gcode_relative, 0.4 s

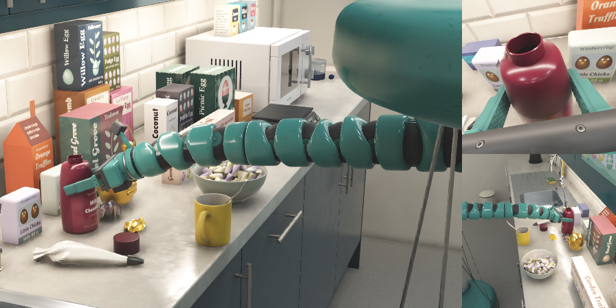R 721 508 109, 55 74 -38, 81 -58 2, 72. Camera -813 869 642, 86 -41 -29, -43 -90 2

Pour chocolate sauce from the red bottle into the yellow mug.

G91 G1 X0.0 Y0.0 Z0.0 A0.0 B0.0 C0.0 S66.6
